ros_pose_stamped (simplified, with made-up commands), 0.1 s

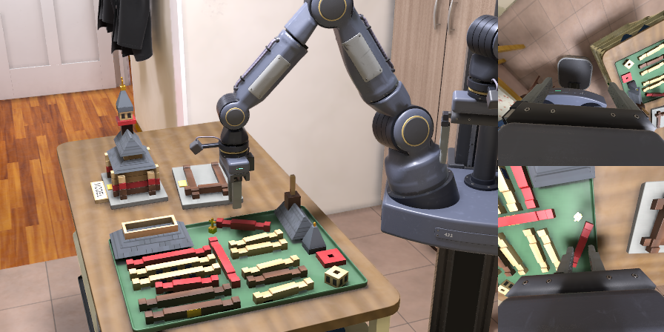R 190 -573 82, 0 0 -100, -87 -48 0, 28. L 373 -58 319, 0 0 -100, 0 -100 0, 110. Base. Camera 1584 -169 838, -88 -23 -42, -25 97 -1
right_pose: {position: {x: 0.1903, y: -0.5730, z: 0.0821}, orientation: {x: -0.862, y: 0.508, z: -0.002, w: 0.000}}
right_gripper: {position: 0.0280}
left_pose: {position: {x: 0.3730, y: -0.0576, z: 0.3192}, orientation: {x: -1.000, y: 0.000, z: 0.001, w: 0.001}}
left_gripper: {position: 0.1100}
base: {forward: 0.0000, left: 0.0000, turn_left: 0.000}

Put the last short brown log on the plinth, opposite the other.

right_pose: {position: {x: 0.2355, y: -0.5386, z: 0.0804}, orientation: {x: -0.866, y: 0.500, z: -0.001, w: 0.000}}
left_pose: {position: {x: 0.3729, y: -0.0576, z: 0.3193}, orientation: {x: -1.000, y: 0.000, z: 0.000, w: 0.000}}
